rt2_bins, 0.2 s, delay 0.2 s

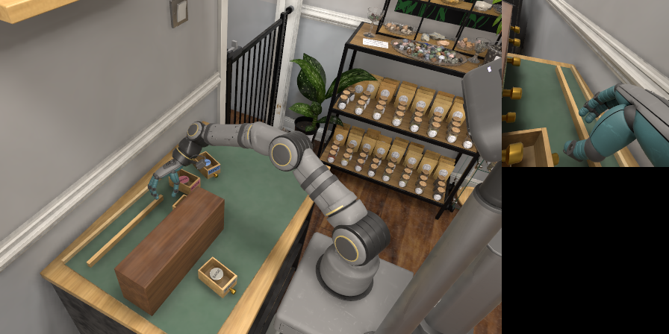R 626 3 104, -13 30 -94, 74 66 11, 38, tips 12 14 104, 18 64 106, 4 64 105. Base. Camera 98 594 939, 29 -68 -68, -89 -45 7

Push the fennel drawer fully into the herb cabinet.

0 129 128 120 126 130 125 136 128 128 128 128 128 128 128 128 128 128 128 128
